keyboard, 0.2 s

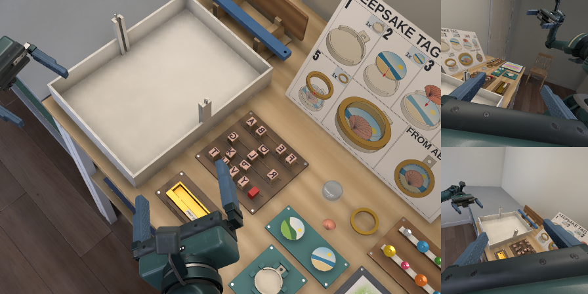R -37 673 276, -12 29 95, 87 -43 24, 110. L -303 848 524, 84 7 -53, -53 1 -85, 110. Base. Camera 1092, 2 89 45, 100 -2 0

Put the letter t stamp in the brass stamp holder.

-
